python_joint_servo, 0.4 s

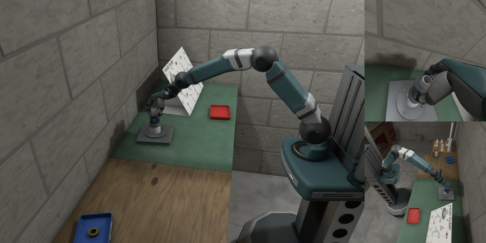R joints 24 36 83 18 25, 708 -259 887, 22 17 -96, 73 -69 4, 43, tips 16 18 124, 21 76 125, 4 76 125. Torso joints 485. Base. Camera 566 937 1572, 1 -85 -52, -100 -1 0
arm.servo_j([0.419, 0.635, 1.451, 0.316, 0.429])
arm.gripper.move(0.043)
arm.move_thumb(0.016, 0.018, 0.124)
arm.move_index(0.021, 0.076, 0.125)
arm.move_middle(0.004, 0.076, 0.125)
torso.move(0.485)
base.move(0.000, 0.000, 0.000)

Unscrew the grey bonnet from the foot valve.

arm.servo_j([0.381, 0.658, 1.382, 0.375, -0.347])
arm.gripper.move(0.029)
arm.move_thumb(0.015, 0.023, 0.124)
arm.move_index(0.021, 0.071, 0.125)
arm.move_middle(0.005, 0.075, 0.125)
